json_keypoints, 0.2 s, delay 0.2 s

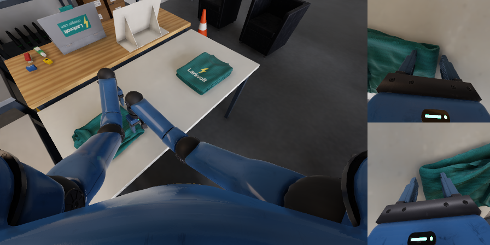R 469 254 42, -7 18 -98, -69 70 17, 57. L 617 412 42, -8 16 -98, 69 -70 -17, 60. Base. Head 0 60. Camera 97 0 736, 50 0 -87, 0 -100 0
{"right": {"points": [477.8, 232.9, 160.2, 496.3, 226.9, 35.6, 442.6, 281.1, 49.1]}, "left": {"points": [625.7, 392.0, 159.6, 644.0, 383.8, 34.8, 589.0, 439.7, 48.4]}, "base": [0.0, 0.0, 0.000], "head": [0.002, 1.046]}

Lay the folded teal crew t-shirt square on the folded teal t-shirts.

{"right": {"points": [478.7, 234.5, 144.8, 496.2, 227.5, 20.1, 442.2, 281.4, 33.6]}, "left": {"points": [626.1, 392.3, 144.1, 643.4, 384.0, 19.1, 588.4, 440.0, 33.2]}, "base": [0.0, 0.2, 0.000]}
